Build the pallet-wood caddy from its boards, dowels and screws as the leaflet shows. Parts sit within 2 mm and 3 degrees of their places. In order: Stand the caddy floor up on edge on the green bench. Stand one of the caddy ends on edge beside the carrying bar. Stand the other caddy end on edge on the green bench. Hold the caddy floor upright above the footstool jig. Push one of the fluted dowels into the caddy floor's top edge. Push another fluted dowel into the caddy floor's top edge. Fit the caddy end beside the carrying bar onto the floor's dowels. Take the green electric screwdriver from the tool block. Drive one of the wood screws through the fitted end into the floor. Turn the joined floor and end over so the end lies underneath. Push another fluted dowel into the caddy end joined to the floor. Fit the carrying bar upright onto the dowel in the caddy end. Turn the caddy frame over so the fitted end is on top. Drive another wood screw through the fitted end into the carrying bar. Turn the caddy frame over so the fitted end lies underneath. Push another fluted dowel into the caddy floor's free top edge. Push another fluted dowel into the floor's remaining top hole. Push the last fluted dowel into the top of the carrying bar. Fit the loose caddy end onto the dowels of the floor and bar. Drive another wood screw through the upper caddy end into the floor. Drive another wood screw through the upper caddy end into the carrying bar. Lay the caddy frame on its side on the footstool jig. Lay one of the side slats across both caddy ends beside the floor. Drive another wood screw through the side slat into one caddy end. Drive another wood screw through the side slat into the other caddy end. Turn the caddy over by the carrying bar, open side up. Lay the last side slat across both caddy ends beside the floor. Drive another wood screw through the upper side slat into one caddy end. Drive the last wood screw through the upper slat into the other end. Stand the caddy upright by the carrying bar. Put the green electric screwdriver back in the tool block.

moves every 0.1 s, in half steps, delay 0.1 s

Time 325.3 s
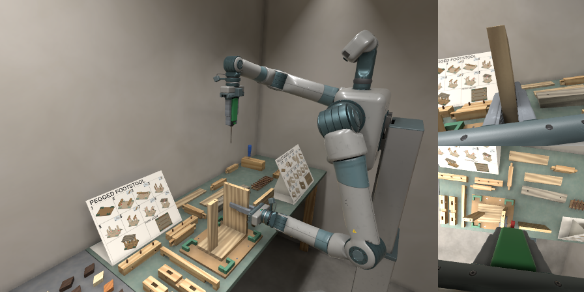C517 R515562542499600500562501578042e578514596 L516660528421500561561500579018e621640422

hold
hold
hold
hold
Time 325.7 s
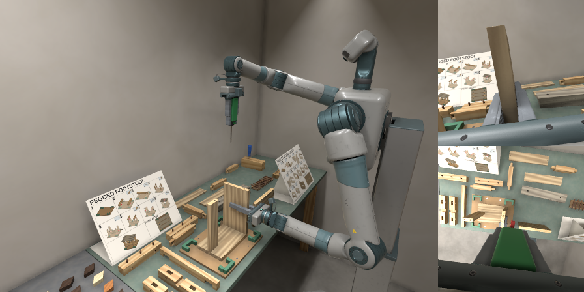C517 R515562542499600500562501578042e578514596 L516660528421500561561500579018e621640422

hold
hold
hold
hold
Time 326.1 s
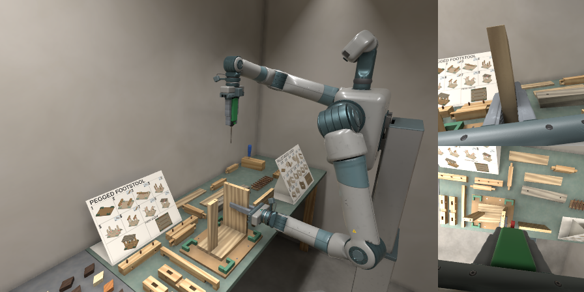C517 R515562542499600500562501578042e578514596 L517660528421499561561500579018e621640422

hold
L502502496
hold
hold
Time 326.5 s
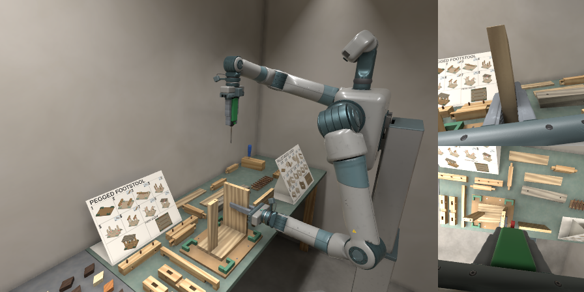C517 R515562542499600500562501578042e578514596 L516660528421500561561500579018e621640422

hold
hold
hold
hold
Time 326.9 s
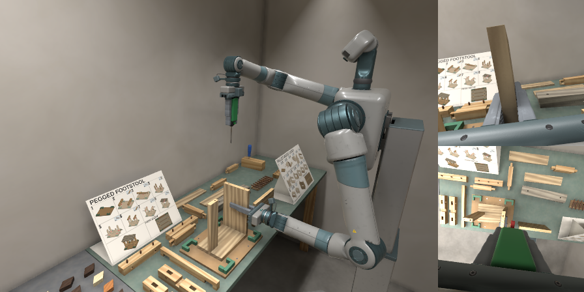C517 R515562542499600500562501578042e578514596 L517660528421500561561500579018e621640422

hold
hold
hold
hold
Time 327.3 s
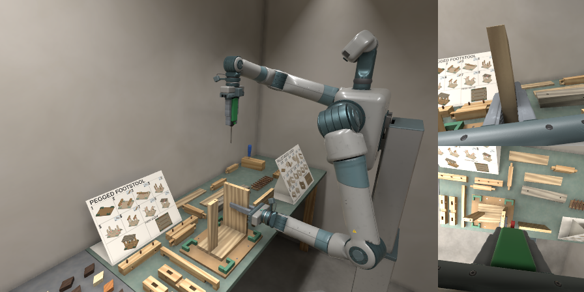C517 R515562542499600500562501578042e578514596 L517660528421500561561500579018e621640422

hold
hold
hold
hold
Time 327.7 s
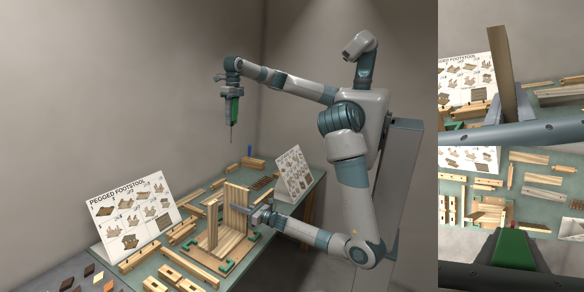C517 R515562542499600500562501578042e578514596 L517660528421500561561500579018e621640422

hold
hold
hold
hold
hold
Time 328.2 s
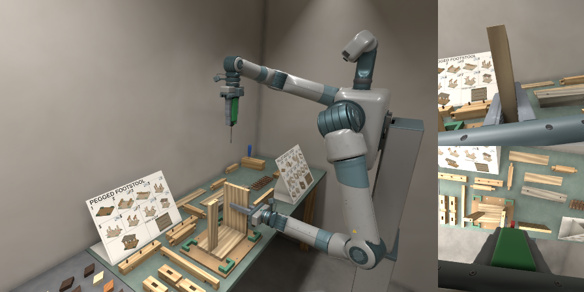C517 R515562542499600500562501578042e578514596 L517660528421500561561500579018e621640422

L503496500497500502500
hold
hold
hold
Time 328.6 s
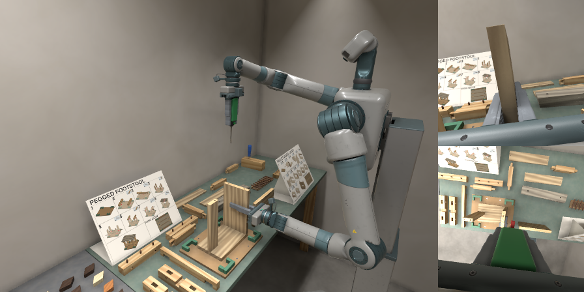C517 R514563542499600500562501578042e578514596 L517660528421500561561500579018e621640422

hold
hold
L503496500497500502500
hold
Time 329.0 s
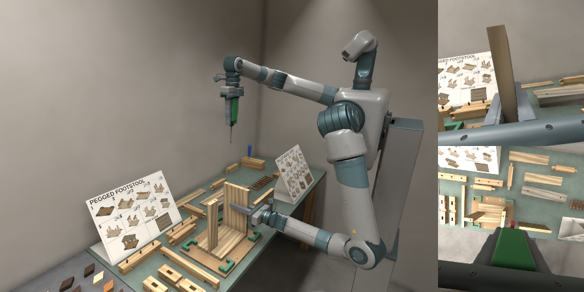C517 R514562542499600500562501578042e578514596 L517660528421500561561500579018e621640421

hold
hold
hold
hold
